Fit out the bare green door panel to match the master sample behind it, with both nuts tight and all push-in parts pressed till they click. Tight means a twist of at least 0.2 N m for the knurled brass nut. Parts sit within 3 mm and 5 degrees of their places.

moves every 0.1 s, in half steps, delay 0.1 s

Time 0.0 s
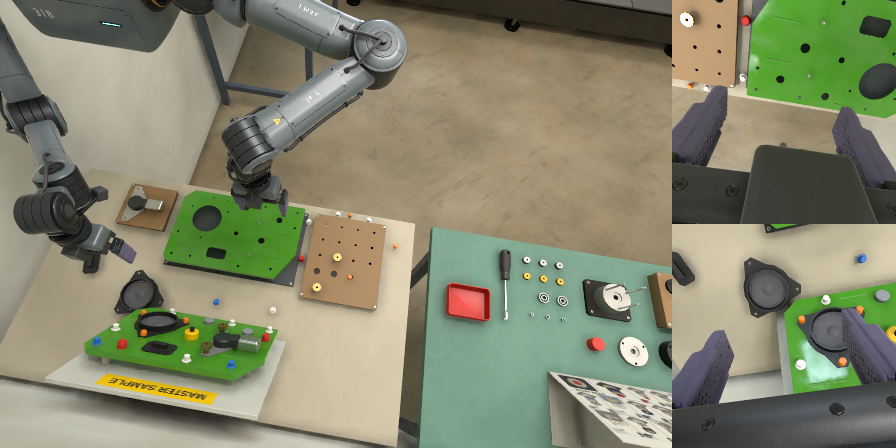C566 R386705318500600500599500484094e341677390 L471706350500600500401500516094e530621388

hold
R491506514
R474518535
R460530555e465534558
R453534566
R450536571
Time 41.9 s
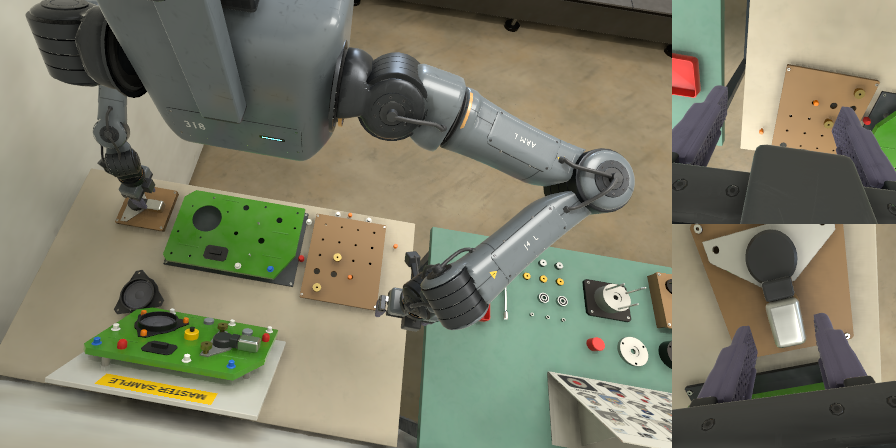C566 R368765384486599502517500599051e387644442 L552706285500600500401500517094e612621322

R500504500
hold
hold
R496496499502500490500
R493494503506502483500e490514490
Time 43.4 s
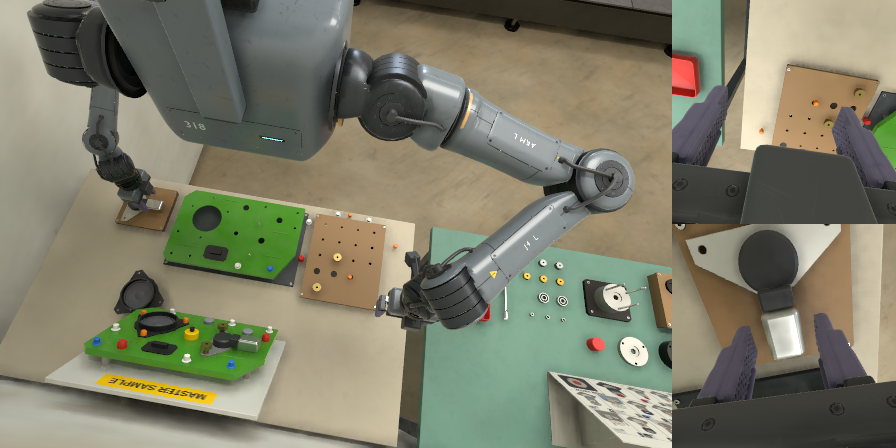C566 R367770384495600505518496598051e385648439 L552706285500600500401500517094e611621322

R500538500
R500526500
R500516500
R500510500
hold
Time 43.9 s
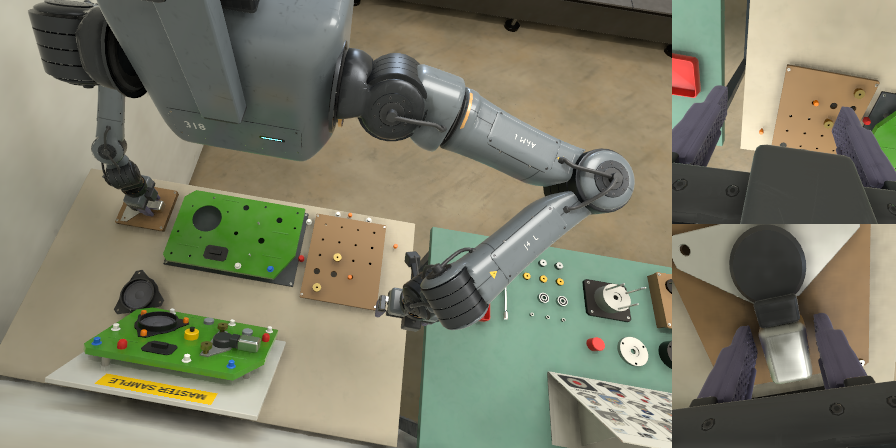C566 R367778384495600505518496598051e385654435 L552706285500600500401500517094e611621322

R500502500
hold
hold
R500500500500500500460
R500500500500500500460
R500500500500500500460
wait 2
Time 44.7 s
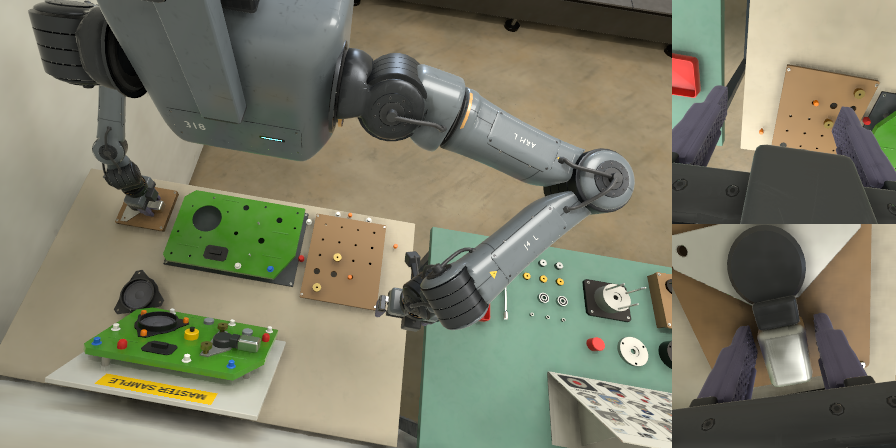C566 R367779384495600505518496598048e385654435 L552706285500600500401500517094e612621322

R500500500500500500460
R500500500
hold
R500496500
R507470497e507484514
R516442493500500500500e511468525
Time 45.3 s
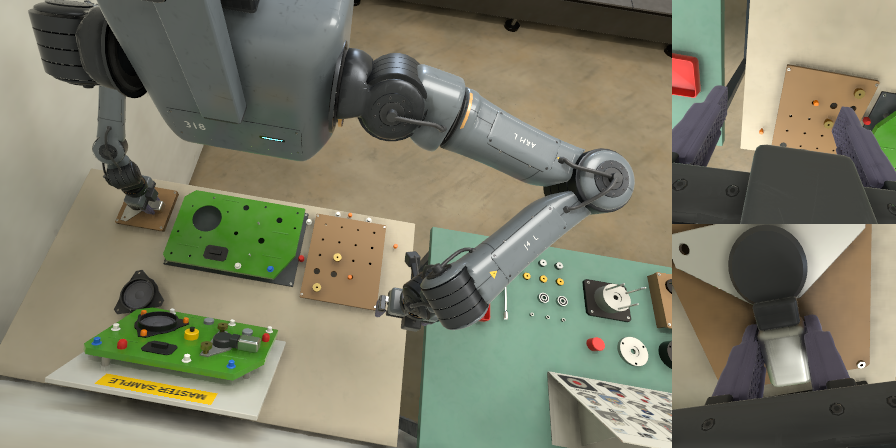C566 R367779384495600505518496598035e385654435 L552706285500600500401500517094e612621322

R546440487e519468527
R572452477498500500500e528480522
R590470470e532494515
R595480469498500498500e529502506
R595486469e524506501
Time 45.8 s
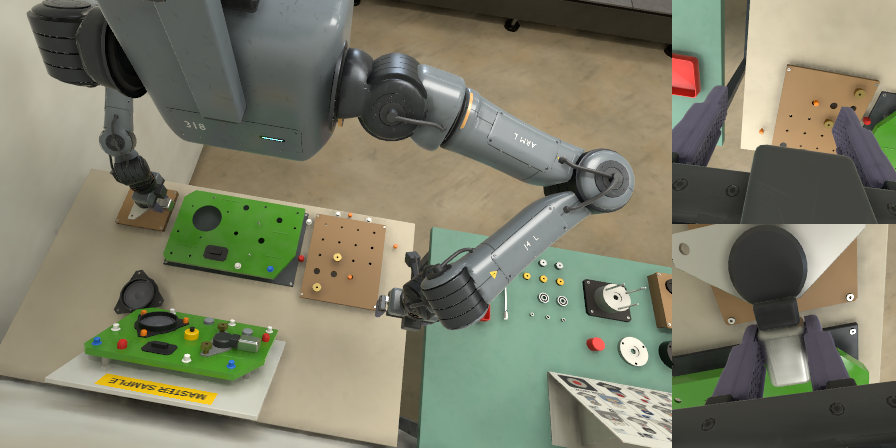C566 R382766380496600504517497598035e391648441 L552706285500600500401500517094e612621322

R595488469498498500500e517510497
R596488469
R596488469498500500500
R595488469
R595486469
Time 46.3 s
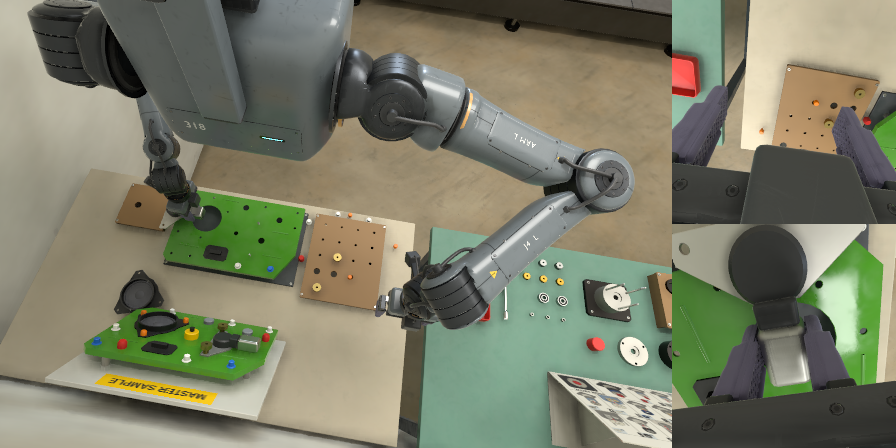C566 R409763371497600502517498599035e394652439 L552706285500600500401500517094e612621322

R595486469498500498500e490552453
R595488469e501560445
R596488469e508568432
R595488469500500500500e519572422
R594488471
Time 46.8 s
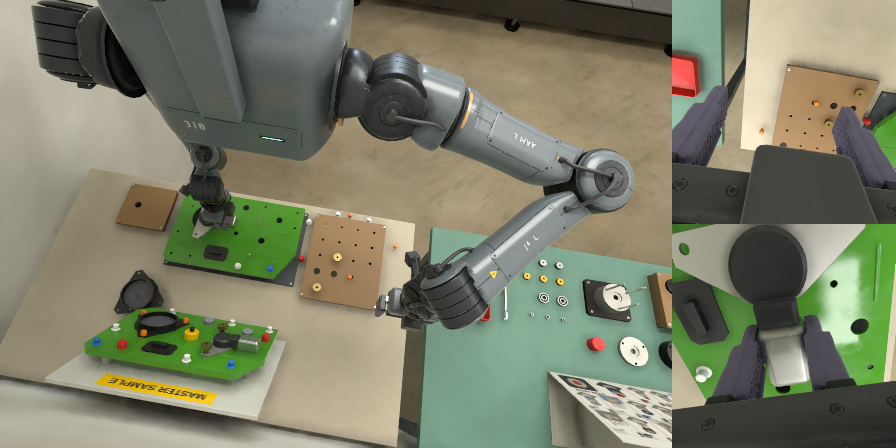C566 R438759362498600501517499599035e394671421 L552706285500600500401500517094e611621322

R596488471500500500500
R596490469
R595494469498500498500
R590506472
R574520477
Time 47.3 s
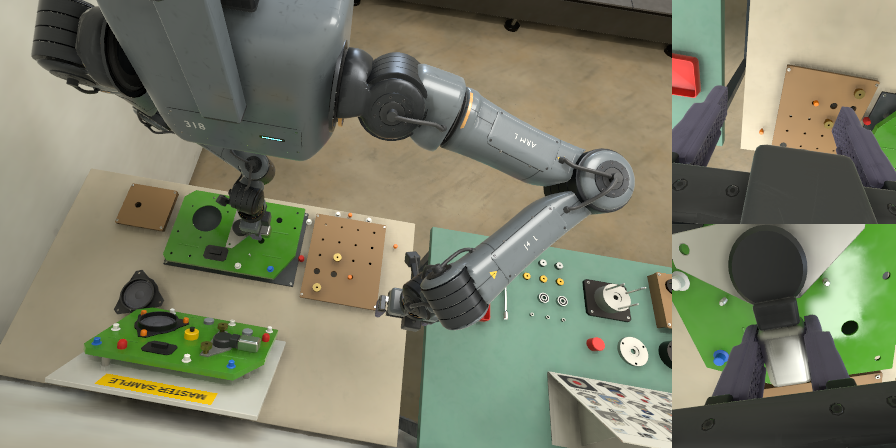C566 R465757354500600500517500599035e412684403 L552706285500600500401500517094e611621322

R546528483
R516530493
R500518502
hold
hold
